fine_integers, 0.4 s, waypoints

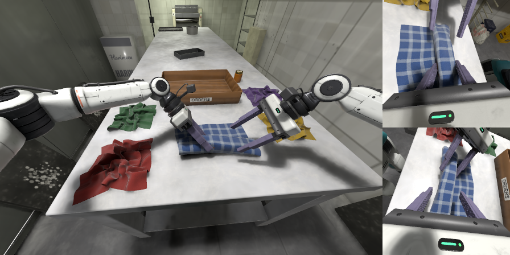R 456 -169 77, 9 62 -78, 98 7 16, 89. L 458 -60 42, -27 -64 -72, -93 -4 37, 59. Base. Head 0 45. Camera 152 0 430, 71 0 -71, 0 -100 0
45557,-16920,7746,-17612,-19948,-7794,8861,45772,-5998,4171,18419,-15376,2847,5921,0,0,0,-10,7835

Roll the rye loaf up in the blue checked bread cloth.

44714,-17021,6901,-17177,-21468,-10761,7761,46215,-5978,4178,17888,-13419,530,5121,9,0,-2,-34,7833
